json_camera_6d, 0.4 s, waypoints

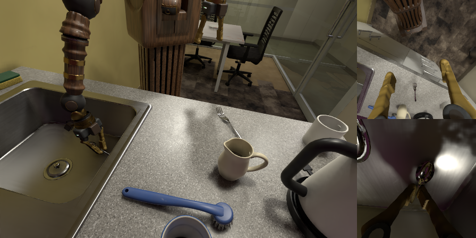R -305 118 684, 20 83 51, 45 -55 71, 5. L 121 -319 693, -9 76 64, 84 -29 45, 100. Camera 1309, 8 -76 -64
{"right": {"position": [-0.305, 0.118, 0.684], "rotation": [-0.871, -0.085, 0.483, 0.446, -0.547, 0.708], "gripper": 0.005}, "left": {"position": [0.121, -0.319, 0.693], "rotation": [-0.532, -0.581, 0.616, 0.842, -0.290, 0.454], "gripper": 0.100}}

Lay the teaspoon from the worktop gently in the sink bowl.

{"right": {"position": [-0.304, 0.119, 0.685], "rotation": [-0.869, -0.084, 0.488, 0.449, -0.549, 0.705], "gripper": 0.026}, "left": {"position": [0.121, -0.319, 0.693], "rotation": [-0.532, -0.580, 0.617, 0.842, -0.290, 0.455], "gripper": 0.100}}
